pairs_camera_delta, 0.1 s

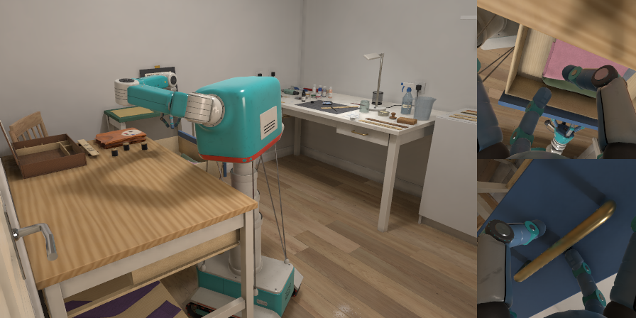R -201 -54 2076, -76 53 -38, -29 -80 -52, 32, tips 0 -24 123, 96 0 108, 0 22 123, -97 0 108. L -322 -165 1716, 3 94 35, -98 10 -19, 21, tips 0 17 123, 96 0 109, 0 -17 123, -96 0 108. Base. Camera 1383, -2 -94 -35

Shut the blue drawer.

R: position x=-31 y=+8 z=-20 rotation rx=+0.1 ry=+0.0 rz=-0.1 grip=+6 thumb thumb_x=+0 thumb_y=+0 thumb_z=+0 index index_x=+0 index_y=+0 index_z=+1 middle middle_x=+0 middle_y=+6 middle_z=+2 ring ring_x=+0 ring_y=+0 ring_z=+0 | L: position x=+0 y=+0 z=+0 grip=+1 thumb thumb_x=+0 thumb_y=+0 thumb_z=+0 index index_x=+0 index_y=+0 index_z=+0 middle middle_x=+0 middle_y=+1 middle_z=+0 ring ring_x=+0 ring_y=+0 ring_z=+0 | base forward=+0 left=+0 turn_left=+0.0
